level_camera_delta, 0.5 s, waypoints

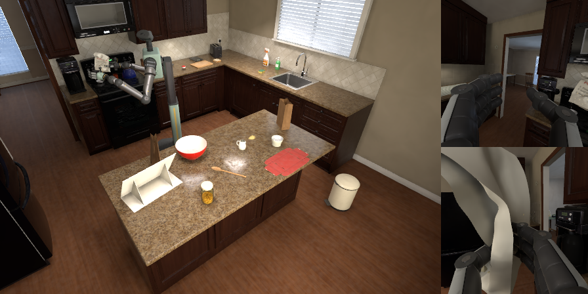R -1359 987 2997, -87 -16 -46, -46 0 89, 2, tips 0 -22 144, 23 -4 145, 0 -3 145, -23 -3 145. L -1251 863 2426, -92 -21 33, 34 -2 94, 40, tips 0 29 145, 23 -28 146, 0 -28 147, -23 -28 146. Base. Camera 2303, 0 59 81, 100 0 0

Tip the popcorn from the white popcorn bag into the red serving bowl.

R501499499500500500498t500510496i500496498m500494498r500495498 L501500499500500500501t500501500i500500500m500500500r500500500 B493611686
